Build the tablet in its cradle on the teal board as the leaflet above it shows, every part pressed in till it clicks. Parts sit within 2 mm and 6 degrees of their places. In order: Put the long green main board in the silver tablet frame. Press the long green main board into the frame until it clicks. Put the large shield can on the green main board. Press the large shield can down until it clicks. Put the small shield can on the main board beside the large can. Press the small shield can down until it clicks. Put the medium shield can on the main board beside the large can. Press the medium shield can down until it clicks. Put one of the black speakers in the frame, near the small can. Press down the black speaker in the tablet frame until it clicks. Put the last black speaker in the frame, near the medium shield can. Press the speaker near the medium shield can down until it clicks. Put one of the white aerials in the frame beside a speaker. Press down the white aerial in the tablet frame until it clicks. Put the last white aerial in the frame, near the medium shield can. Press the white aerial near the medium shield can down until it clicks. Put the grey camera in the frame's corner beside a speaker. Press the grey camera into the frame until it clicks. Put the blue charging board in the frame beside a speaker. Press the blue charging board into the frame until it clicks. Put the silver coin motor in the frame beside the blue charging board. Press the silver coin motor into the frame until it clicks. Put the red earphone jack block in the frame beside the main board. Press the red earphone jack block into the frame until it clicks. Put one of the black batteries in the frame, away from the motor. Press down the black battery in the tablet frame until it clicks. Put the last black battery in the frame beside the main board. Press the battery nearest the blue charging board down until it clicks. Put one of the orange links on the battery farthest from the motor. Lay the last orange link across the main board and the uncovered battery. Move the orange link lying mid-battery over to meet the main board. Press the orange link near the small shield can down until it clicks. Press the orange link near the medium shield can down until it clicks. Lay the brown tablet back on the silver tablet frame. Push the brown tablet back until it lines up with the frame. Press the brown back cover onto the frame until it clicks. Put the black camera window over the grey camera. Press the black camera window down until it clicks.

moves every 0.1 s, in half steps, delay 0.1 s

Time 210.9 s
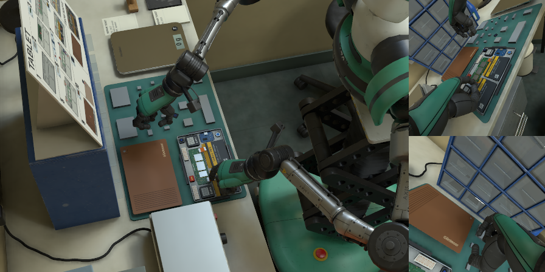C555 R475831485500600500403500476009t517529606i518564608m506543574r490541566l478540559e534781569 L525840446506600500596494471000t532422594i527391621m505459564r490462559l478463555e597774373

L501534496
L500534500i503498500
hold
L500530500i503497499
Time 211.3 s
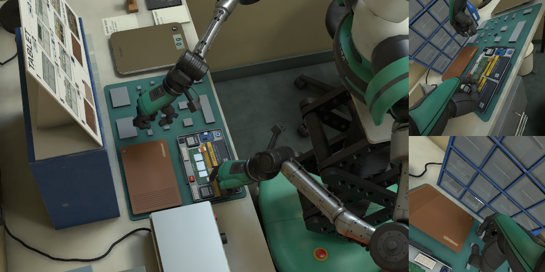C555 R475830485500600500403500476009t517529606i518564608m506543574r490541566l478540559e534781570 L525840446506600500596494471000t532422594i528391622m505459564r490462559l478463555e597774373

L501514498
L498496499i503497499
L498494501i503496498
hold
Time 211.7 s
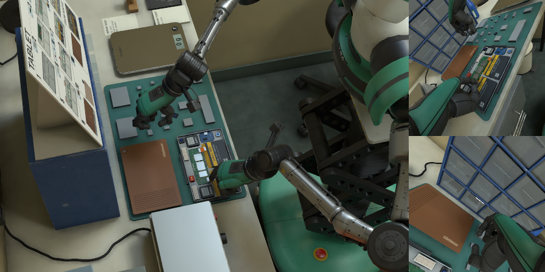C555 R474831486500600500403500476009t517529606i518564608m506543574r490541566l478540559e534781570 L525839446510599498595490472000t532422594i530389622m505459564r490462559l478463555e595774374

L500500500
Li501496498
L499500502
L499492502i500498499
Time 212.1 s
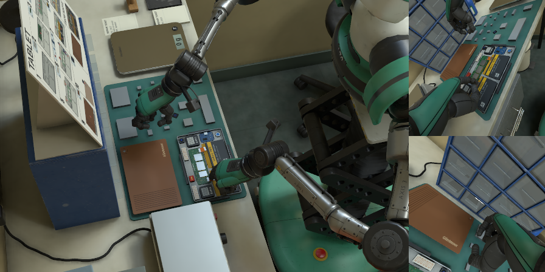C555 R474831486500600500403500476009t517529606i518564608m506543574r490541566l478540559e534781570 L525839446513599497595487472000t532422594i531388621m505459564r490462559l478463555e594775374

L498482506i499499499
L493476527i498502501
L487476556i498503501e452522524
L481484576i499503501e435532540
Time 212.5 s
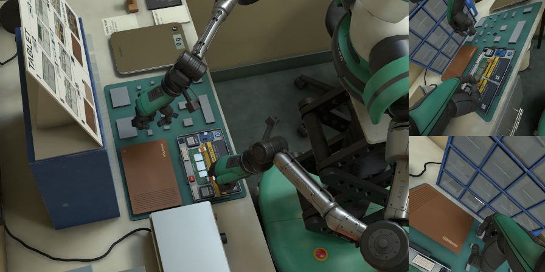C555 R474831485500600500403500476009t517529606i518564608m506543574r490541566l478540559e534781570 L523834452513599497595486472000t532422594i529388621m505459564r490462559l478463555e589777376

L479490583
L482496574
L489502555
L494502529
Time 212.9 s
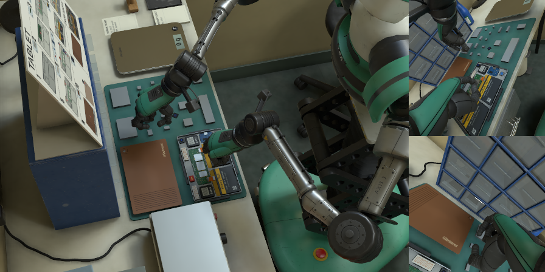C555 R474831486500600500403500476009t517529606i518564608m506543574r490541566l478540559e534781570 L520833466514599496595486472000t532422594i529390621m505459564r490462559l478463555e577784386

hold
hold
hold
Rt500499502i500503502m500500501
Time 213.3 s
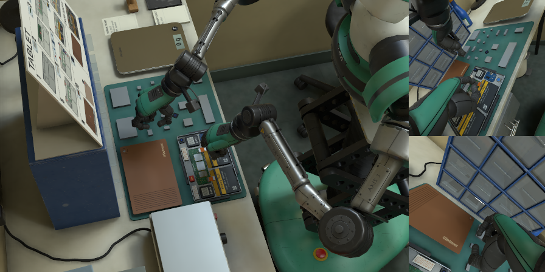C555 R474831485500600500403500476009t517529606i518564608m506543574r490541566l478540559e534781570 L519834468514599496595486472000t532422594i529390621m505459564r490462559l478463555e577784387

Rt500488511i499516506m500502509r500499505l500499501
Rt500464515i498536509m498526534r498509529l501498514
Rt499444502i502550501m497565538r496544547l497519540
Rt497449490i505545494m498579521r494581534l492562539
